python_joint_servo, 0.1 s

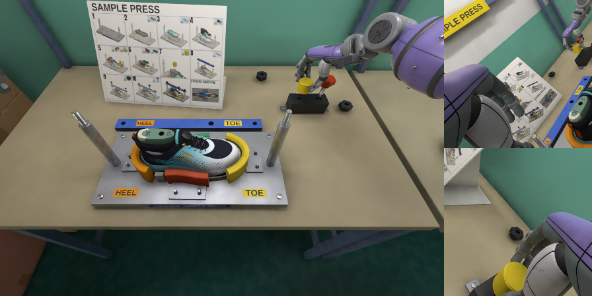R joints 103 45 -83 62 100 -42 -20, 677 -250 113, 6 11 -99, 86 49 11, 34, tips 15 20 124, 21 69 125, 4 69 126, -12 62 122. L joints 132 112 -84 132 114 -53 -16, 367 313 317, 28 -20 -94, -77 54 -35, 35, tips 15 -22 125, 21 -72 125, 4 -72 125, -12 -72 122. Torso joints 423. Base. Head 0 54. Camera 162 0 494, 58 0 -81, 0 -100 0
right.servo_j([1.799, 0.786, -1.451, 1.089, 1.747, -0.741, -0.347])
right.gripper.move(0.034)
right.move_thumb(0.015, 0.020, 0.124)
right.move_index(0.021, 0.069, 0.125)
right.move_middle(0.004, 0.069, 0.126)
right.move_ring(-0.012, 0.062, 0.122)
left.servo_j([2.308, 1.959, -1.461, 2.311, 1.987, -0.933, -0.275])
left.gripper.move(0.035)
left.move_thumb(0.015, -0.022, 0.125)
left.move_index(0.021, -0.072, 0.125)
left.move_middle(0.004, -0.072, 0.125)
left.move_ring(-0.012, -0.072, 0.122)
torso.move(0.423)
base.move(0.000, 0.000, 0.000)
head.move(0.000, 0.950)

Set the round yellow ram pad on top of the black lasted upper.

right.servo_j([1.807, 0.788, -1.449, 1.093, 1.744, -0.752, -0.340])
right.gripper.move(0.019)
right.move_thumb(0.017, 0.037, 0.120)
right.move_index(0.021, 0.058, 0.122)
right.move_middle(0.004, 0.063, 0.124)
left.gripper.move(0.036)
